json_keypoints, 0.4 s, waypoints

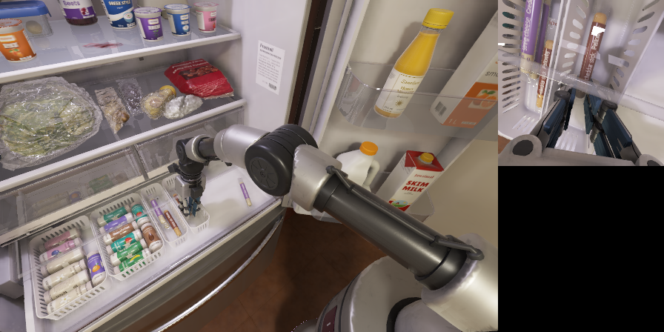R 585 -337 28, 14 15 -98, -65 -73 -21, 19. Camera 348 80 706, 6 -70 -71, -99 -13 4
{"arm": {"points": [568.5, -355.3, 145.9, 597.6, -322.7, 32.4, 572.5, -351.0, 24.5]}}

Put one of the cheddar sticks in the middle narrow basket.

{"arm": {"points": [568.8, -355.1, 144.9, 602.7, -316.9, 33.0, 567.9, -356.4, 21.9]}}
